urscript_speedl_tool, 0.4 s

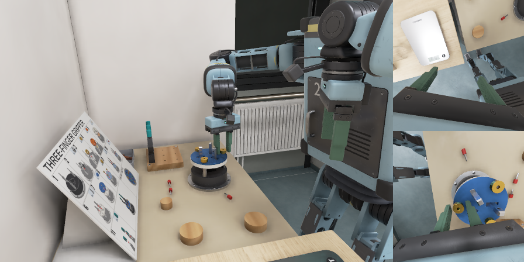R 79 360 822, 0 100 0, -92 0 -40, 33. L 251 192 453, 0 100 0, 30 0 95, 94. Base. Camera 473, -1 33 94, 100 4 0

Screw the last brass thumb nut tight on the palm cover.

speedl(in_tool([0.000, 0.002, 0.001, 0.02, -0.01, -2.15]), a=5) # right
rq_move(184) # right
speedl(in_tool([0.000, 0.000, 0.000, 0.00, 0.00, 0.00]), a=5) # left
rq_move(36) # left
set_base([0.000, 0.000, 0.000])
